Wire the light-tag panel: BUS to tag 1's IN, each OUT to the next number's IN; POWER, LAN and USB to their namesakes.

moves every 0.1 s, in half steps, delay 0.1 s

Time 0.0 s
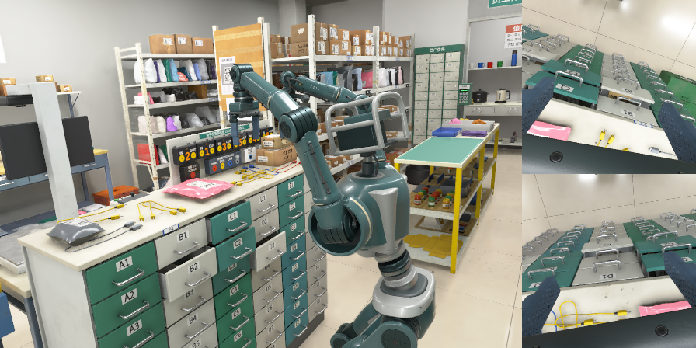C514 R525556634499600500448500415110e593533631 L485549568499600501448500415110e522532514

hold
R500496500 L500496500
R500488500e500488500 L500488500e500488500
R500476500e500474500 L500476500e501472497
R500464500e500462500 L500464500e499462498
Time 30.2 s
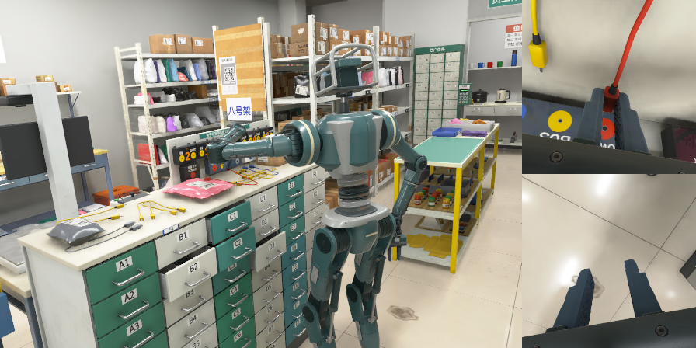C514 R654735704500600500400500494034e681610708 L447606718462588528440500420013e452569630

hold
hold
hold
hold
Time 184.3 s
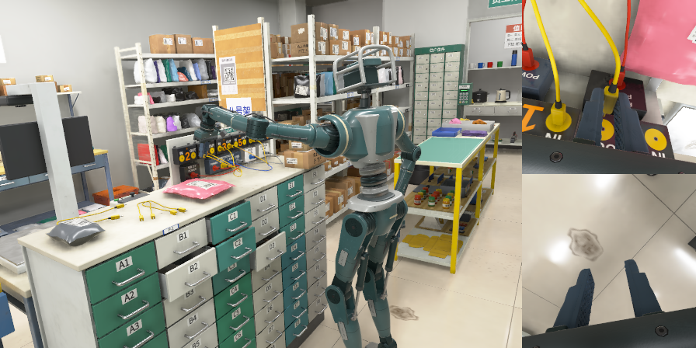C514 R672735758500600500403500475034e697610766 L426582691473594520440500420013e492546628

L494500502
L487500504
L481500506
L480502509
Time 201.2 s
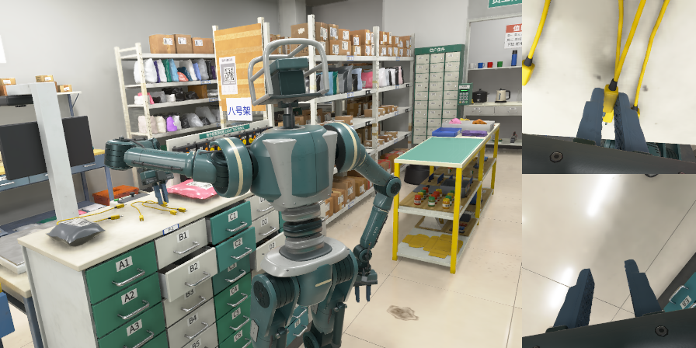C514 R592735617500600500400500494034e618610621 L401609600518596480574500568013e390549536

L505528509500492500510
L501518502502498499508
hold
L500500500500500500500
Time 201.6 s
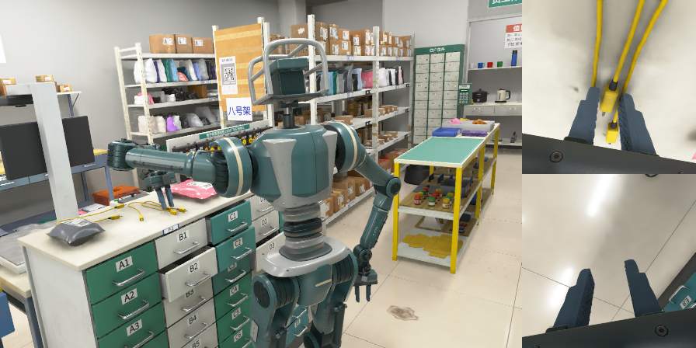C514 R592735617500600500400500494034e618610621 L403614603520596482567500574022e390550539

hold
hold
hold
L499478498
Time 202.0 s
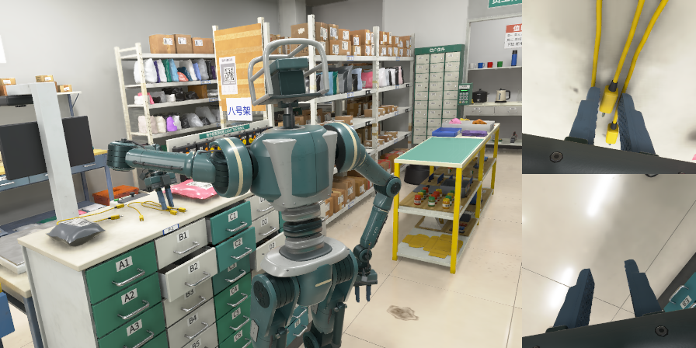C514 R592735617500600500400500494034e618610621 L403614603520596482567500574021e390550539

L502458493497502497508
L511450475493506492500
L520454458490510489511e501486477
L521468455491510490500e501488477
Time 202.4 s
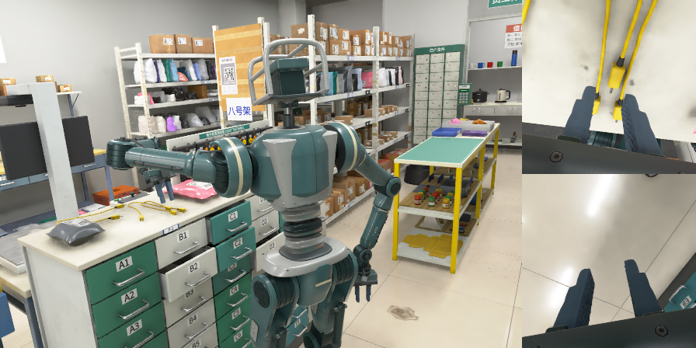C514 R592735617500600500400500494034e618610621 L404606600523595478569500572032e390549537

L518482463492506494500
L508492480495504497500
L503498495
hold
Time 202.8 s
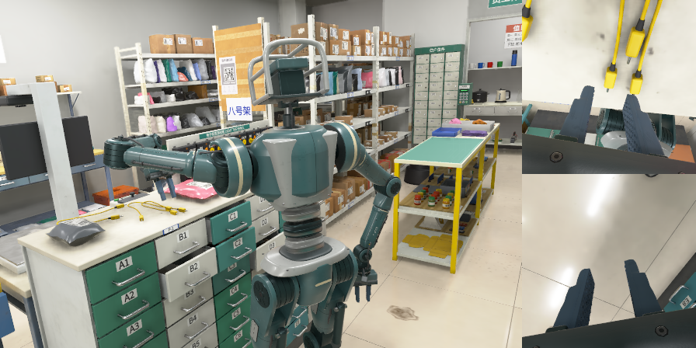C514 R592735617500600500400500494034e618610621 L407602593525593473573500569032e390547533

hold
L506516494499496498496
L511534488499492498490
L512546486499492498500
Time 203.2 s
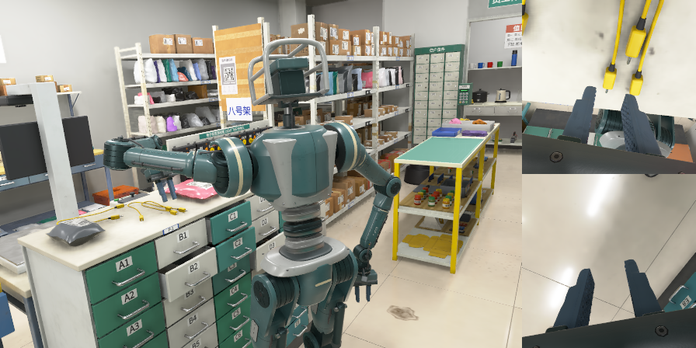C514 R592735617500600500400500494034e618610621 L408605592527592473571500570024e390548533

L511548490499492498500
L506540494
L501528497
L500514500
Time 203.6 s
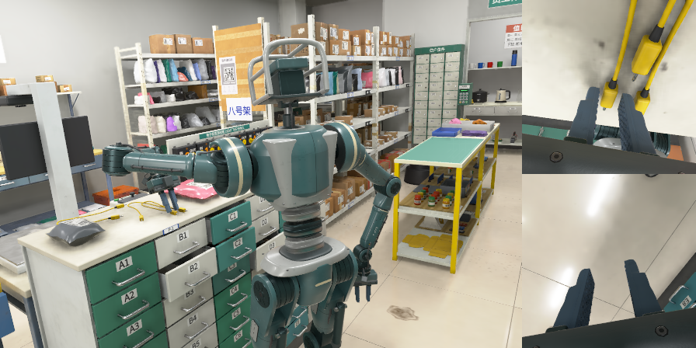C514 R592735617500600500400500494034e618610621 L410614590529592474568499573022e390552530

hold
hold
L500500500500500500478
hold
hold
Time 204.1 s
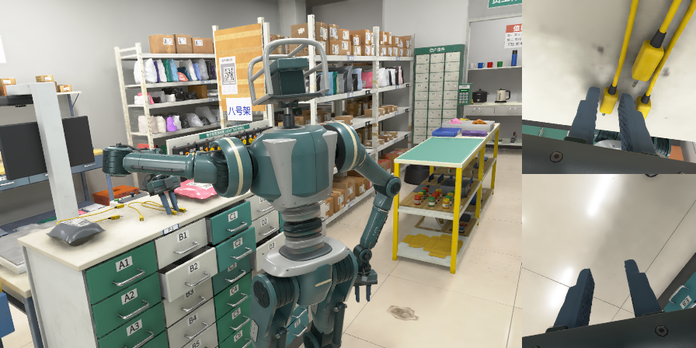C514 R592735617500600500400500494034e618610621 L410615591529592474568499573018e390553531

hold
hold
hold
L499490503
L497480503500498500500
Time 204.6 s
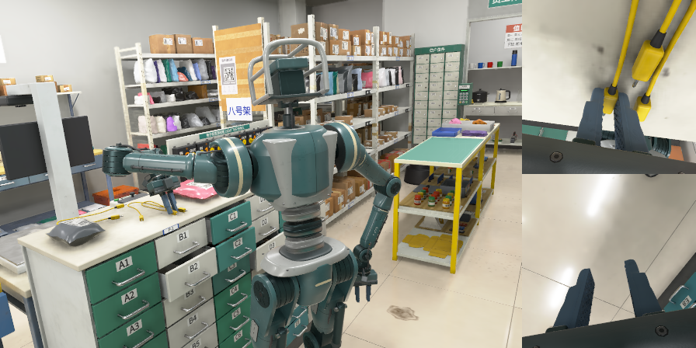C514 R592735617500600500400500494034e618610621 L410615591529592474568500573013e390553531

L496468506500492500500e503484501
L492458509501486502500
L487452513501478504500
L484450516501470504500
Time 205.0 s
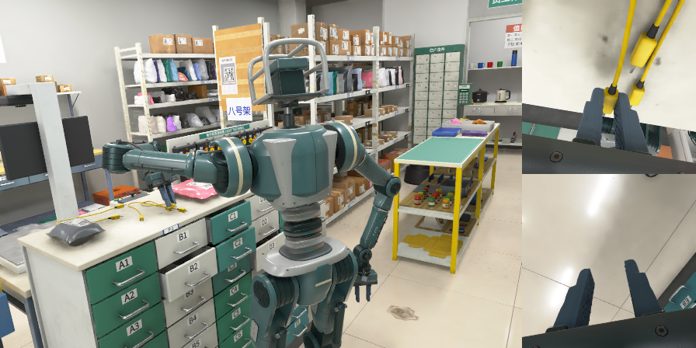C514 R592735617500600500400500494034e618610621 L409607592530593477562500578013e390550530

L485444518502466506500
L483436520502464506500
L481424521499460503500
L482412523499454496500e507470502
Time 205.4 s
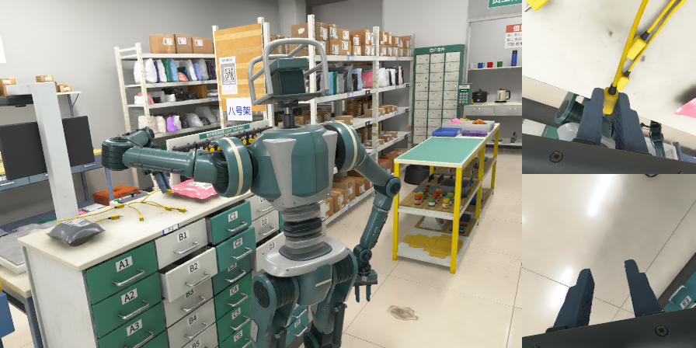C514 R592735617500600500400500494034e618610621 L405593596532594486539500592013e391547529

L485408524501448491500e508470498
L485406524503442489500e506476494
L483406524504440486500e507480489
L485406524504440486500
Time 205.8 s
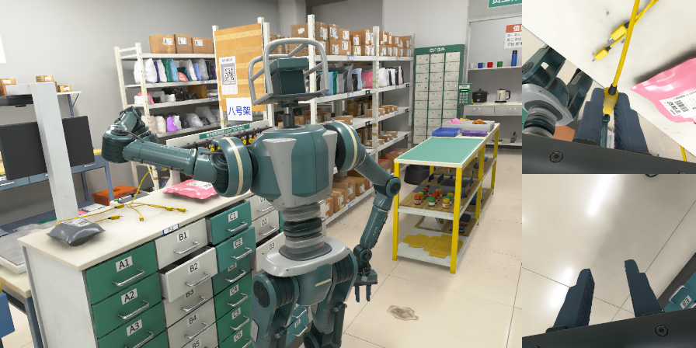C514 R592735617500600500400500494034e618610621 L401572601541591503498498600013e392541528

L488404523505440484500
L493402519508442480500
L502400512510446480500e508480480
L507396508510450478500e510476480
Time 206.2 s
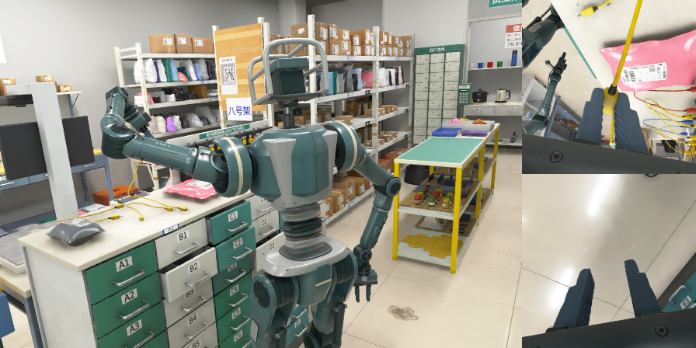C514 R592735617500600500400500494034e618610621 L399551606547584528454496589013e393537526

L511394509512452477500e510482478
L510394511516452478500e510484478
L505394515519456479500e510482484
L501394523521460481500e511478494
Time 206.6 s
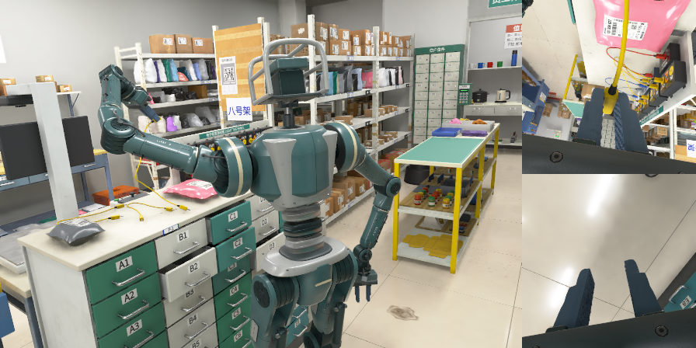C514 R592735617500600500400500494034e618610621 L401527607545571554425498566013e396533521

L502396531522466484500e513472502
L500400534521472487500
L502410527518474490500
L504422520515476493500
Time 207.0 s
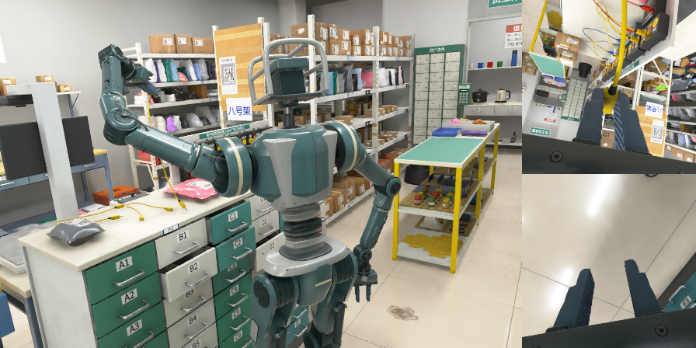C514 R592735617500600500400500494034e618610621 L401504614537556574411499545013e399527522

L503434516513482494500
L498444520513486494500
L492452528515490495500
L490458533517492495500
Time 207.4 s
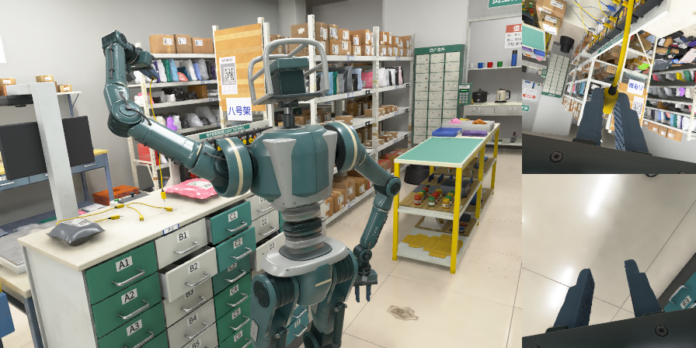C514 R592735617500600500400500494034e618610621 L401490618529546584406500533013e401521525

L490468526515496495500
L493480517510498497500
L496490508
hold
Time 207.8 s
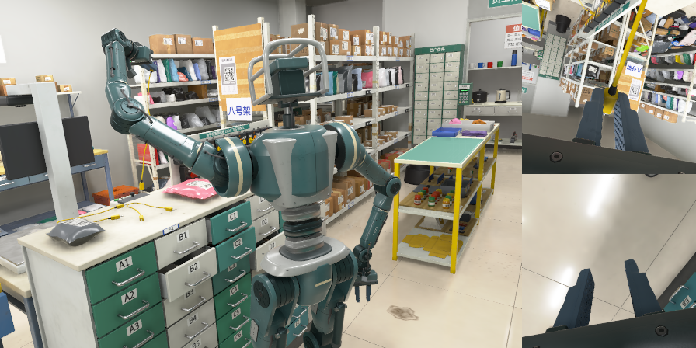C514 R592735617500600500400500494034e618610621 L400483623528538588405500530013e402520528

hold
hold
hold
hold
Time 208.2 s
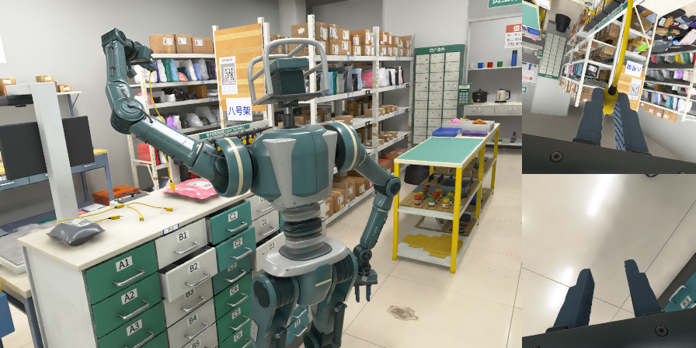C514 R592735617500600500400500494034e618610621 L400483623528538588405500530013e402520529

hold
hold
hold
B500499500
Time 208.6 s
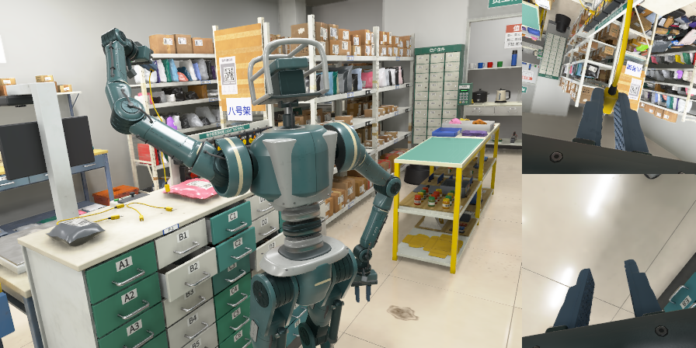C514 R592735617500600500400500494034e618610621 L400483623528538588405500530013e402520528

B502496500
B505490500
B508485499
L504500505 B510480499
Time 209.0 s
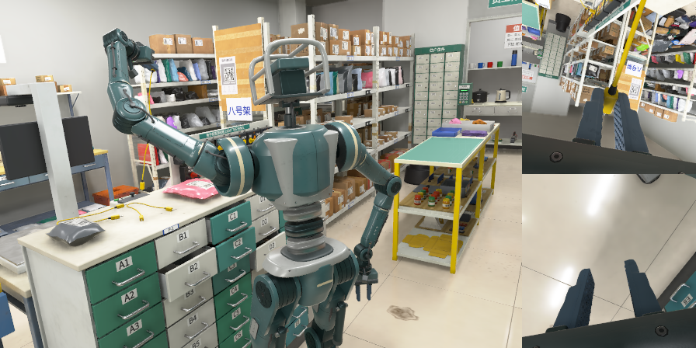C514 R594735620500600500400500494034e620610623 L401483625528538588405500530013e403520530

B512475499
B513471499
B514468499
B516466499
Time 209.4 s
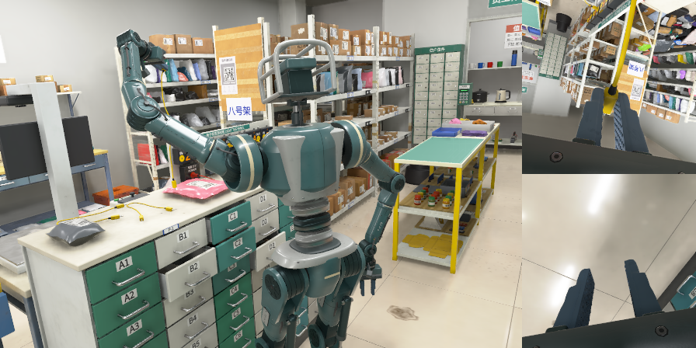C514 R602735630500600500400500494034e627610632 L409483636528538588405500531013e410520540

B517465498
B517466498
B516466499
B515467499
